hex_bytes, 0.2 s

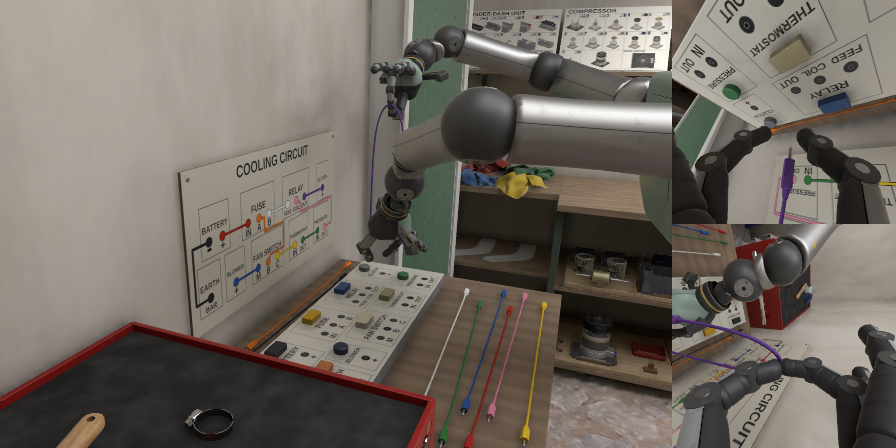R 114 89 1154, -37 42 -83, -17 -91 -38, 0, tips 0 -11 130, 23 78 145, 0 3 133, -23 78 145. L 99 417 1132, -15 83 54, -91 10 -40, 24, tips 0 22 145, 23 -102 129, 0 -20 146, -23 -101 131. Base. Camera 544, 0 29 96, 100 -1 0

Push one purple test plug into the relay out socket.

800800800800800800FF680080080080080080080080080080080080071E84778289C8228F1CEF800800800800800800800800800800800800800800800
